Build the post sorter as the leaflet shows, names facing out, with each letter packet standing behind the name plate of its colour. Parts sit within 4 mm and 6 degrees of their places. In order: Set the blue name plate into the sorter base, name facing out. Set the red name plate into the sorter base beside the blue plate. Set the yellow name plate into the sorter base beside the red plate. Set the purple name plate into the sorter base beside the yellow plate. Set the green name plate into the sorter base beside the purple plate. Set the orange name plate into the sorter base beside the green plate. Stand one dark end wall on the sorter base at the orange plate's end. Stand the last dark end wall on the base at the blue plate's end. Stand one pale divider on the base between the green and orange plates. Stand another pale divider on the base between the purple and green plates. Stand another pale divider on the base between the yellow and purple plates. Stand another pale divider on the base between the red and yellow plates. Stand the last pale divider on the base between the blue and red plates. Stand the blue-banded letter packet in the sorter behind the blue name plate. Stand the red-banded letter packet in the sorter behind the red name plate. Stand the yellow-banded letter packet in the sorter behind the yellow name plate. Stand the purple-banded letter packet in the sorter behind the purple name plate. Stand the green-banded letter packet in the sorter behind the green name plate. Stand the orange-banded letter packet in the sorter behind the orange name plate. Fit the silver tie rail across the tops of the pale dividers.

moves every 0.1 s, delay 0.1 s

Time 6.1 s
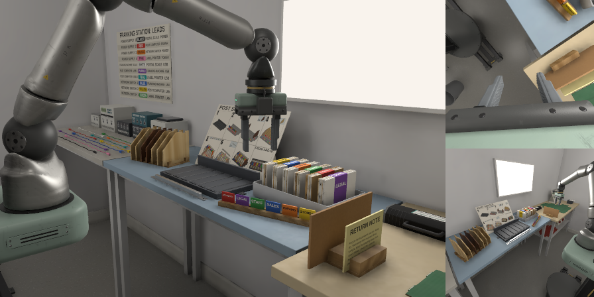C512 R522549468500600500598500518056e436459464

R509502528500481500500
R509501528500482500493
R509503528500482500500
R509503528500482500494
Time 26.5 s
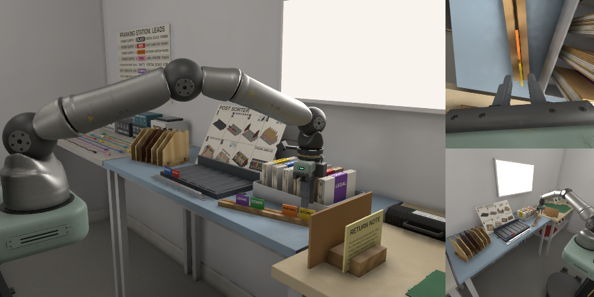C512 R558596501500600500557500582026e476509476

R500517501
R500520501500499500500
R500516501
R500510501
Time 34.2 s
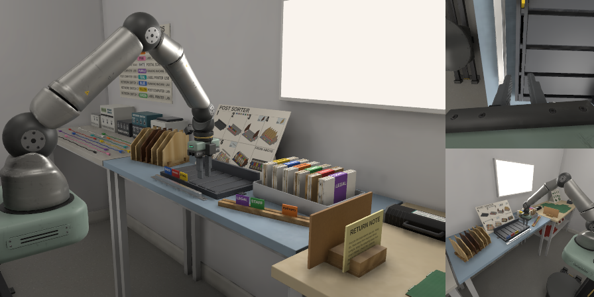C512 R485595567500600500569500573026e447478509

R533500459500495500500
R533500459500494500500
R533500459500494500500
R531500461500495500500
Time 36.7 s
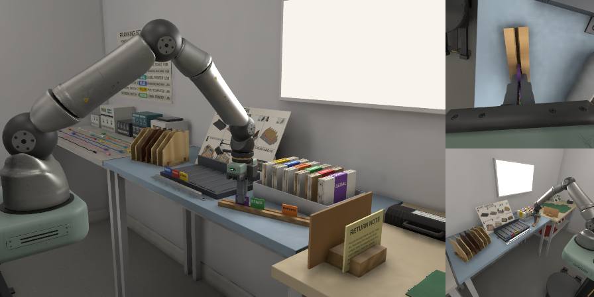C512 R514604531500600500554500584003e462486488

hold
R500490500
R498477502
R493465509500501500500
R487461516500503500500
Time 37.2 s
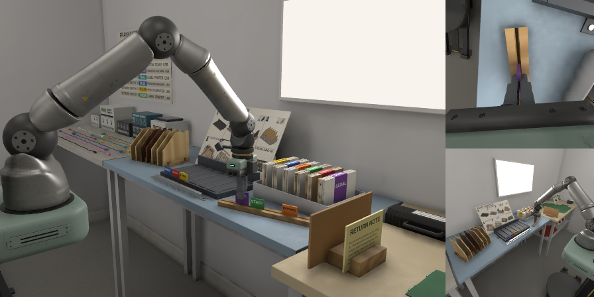C512 R514599531500600500554500584003e460483487

R479466526500505500500
R473475534500506500500
R469487539500506500500
R467495541500506501500
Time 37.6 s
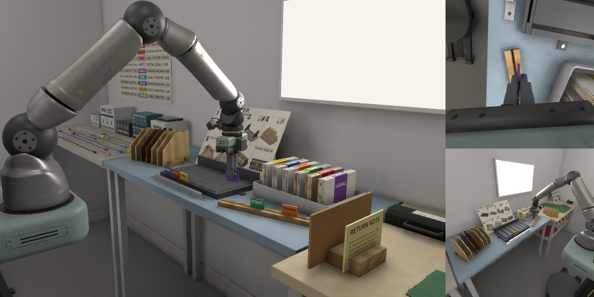C512 R505585542501600500560499580003e452474491

R467498542500507501500
R467499542500507500500
R467500541500507500500
R467502541500507500500
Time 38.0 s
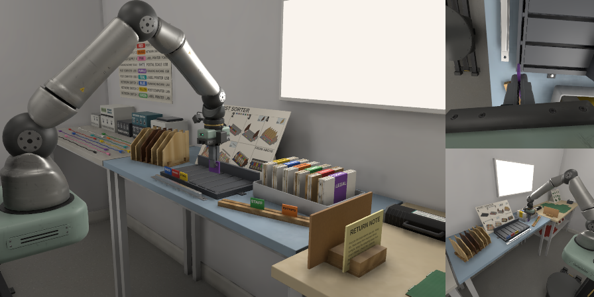C512 R490583561500600500568500573003e446473502

R468506540500507500500
R469512537500506500500
R476523529501505500500
R484531521501503500500
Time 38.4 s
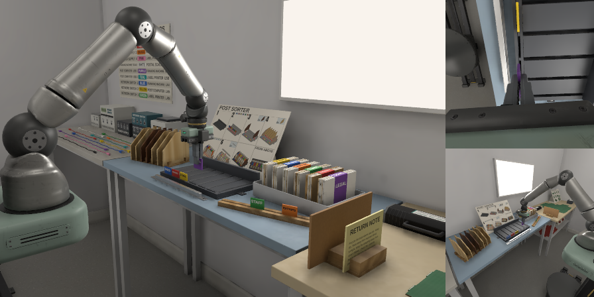C512 R476586579500600500575500566003e441476514

R491529511
R497522504
R500512500500501500500
hold
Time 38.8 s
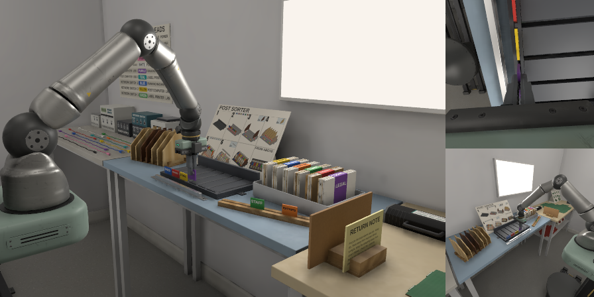C512 R471598585500600500577500564003e442482521

hold
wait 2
R500501500
R500502500
R500504501
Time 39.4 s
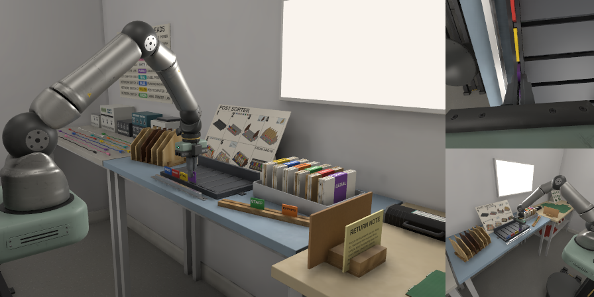C512 R471599585500600500578500563003e442483521

R500505500
R500506500
R500506500
R500506500
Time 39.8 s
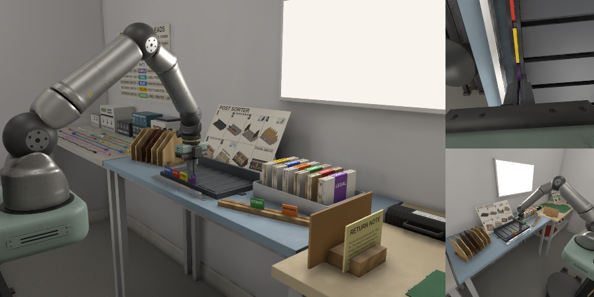C512 R471601585500600500578500563003e443484522

R500506500
R500505500
hold
hold
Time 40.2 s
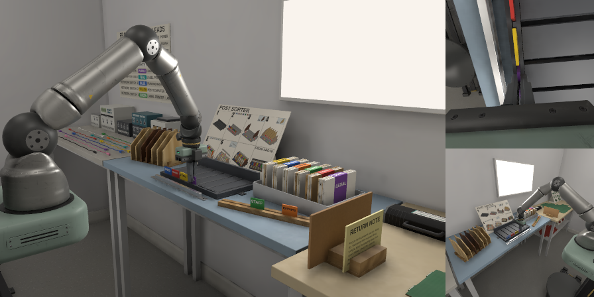C512 R471604585500600500578500563003e443485523

R500501500500499500523
hold
R500500500500500500500
hold
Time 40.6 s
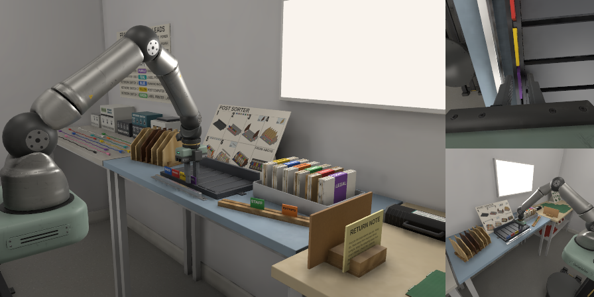C512 R471604585500600500577500564026e443485523

R500499500
R501492499
R503482496
R510479488500498500500
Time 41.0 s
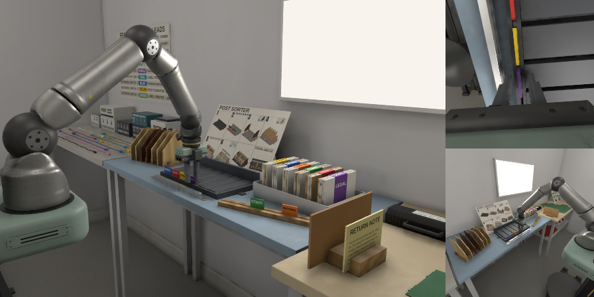C512 R472603585500600500577500564026e443485522

R519483479500497500500
R527490470500496500500
R532497464500495500500
R535500462500495500500
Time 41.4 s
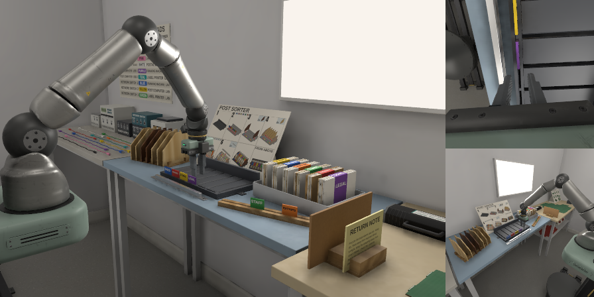C512 R479595576500600500574500567026e445480514

R535500461500495500500
R534500461500494500500
R534500461500494500500
R534500461500495500500
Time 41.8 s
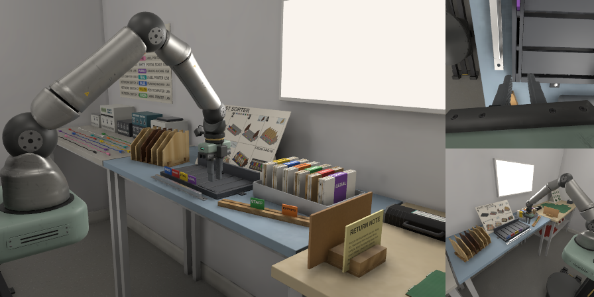C512 R495595558500600500568500573026e452479503

R534500462499495500500
R535500462499495500500
R535500462500495500500
R533500462500495500500
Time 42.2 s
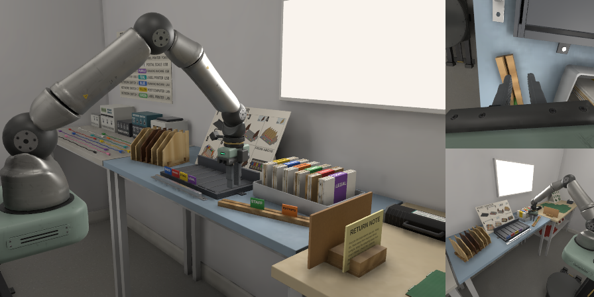C512 R510595541500600500562500578026e458481492

R531500465500495499500
R524501473500496499500
R516500482500497500500
R508500492
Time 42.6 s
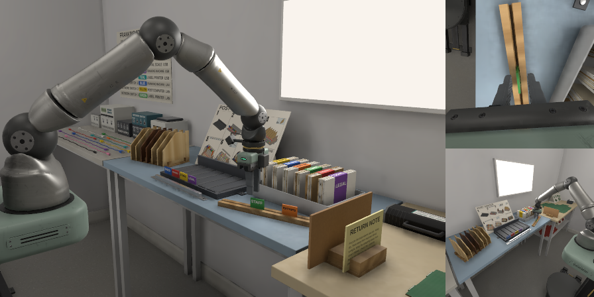C512 R523595526500600500556500583026e463485483

R502500498
hold
hold
R500509500
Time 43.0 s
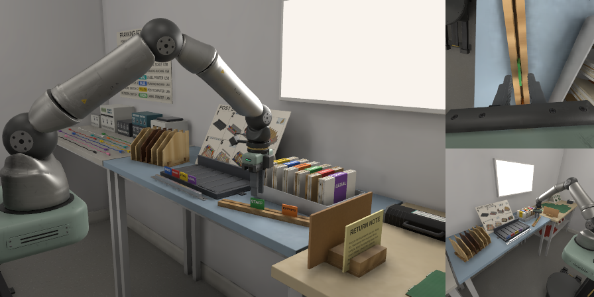C512 R525595524500600500555500584026e464486481

R500517500
R500519500
R500516500500499500500
R500511500
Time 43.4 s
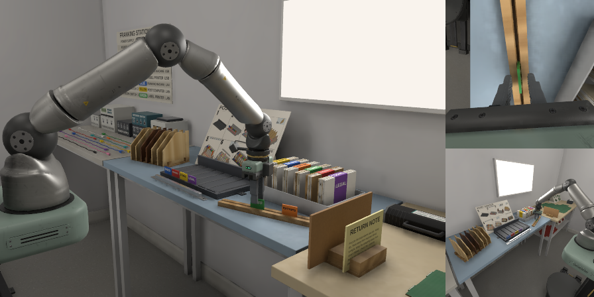C512 R525602524500600500555500584026e466489482

R500505500
hold
hold
R500500500500500500474
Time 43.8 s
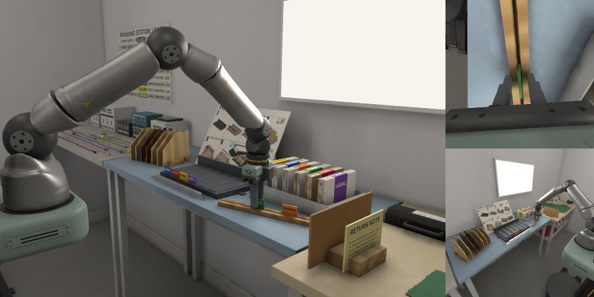C512 R525604524500600500554500584026e467490483

hold
hold
R500501500
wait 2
R500490500
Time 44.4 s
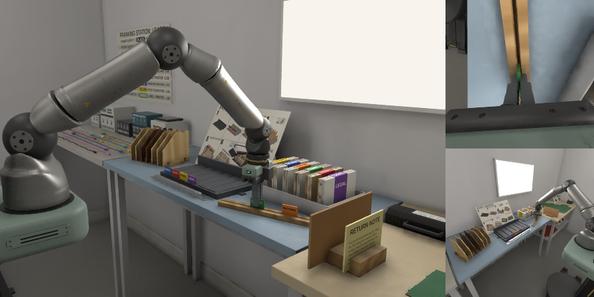C512 R525604524500600500554500584003e467490483

R499478501
R495467505500501500500
R490464511500502500500
R481471521500504500500
